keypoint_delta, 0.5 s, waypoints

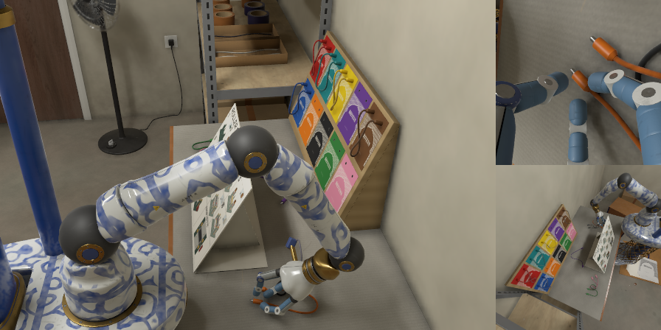R 33 935 792, -68 72 15, 70 70 -17, 22, tips 0 -19 146, 16 10 147, -16 9 146. Base. Camera 963, 0 57 82, 100 1 0

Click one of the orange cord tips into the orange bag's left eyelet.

R492517503498498501491493503t500503500i494498499m506498500 B500500500
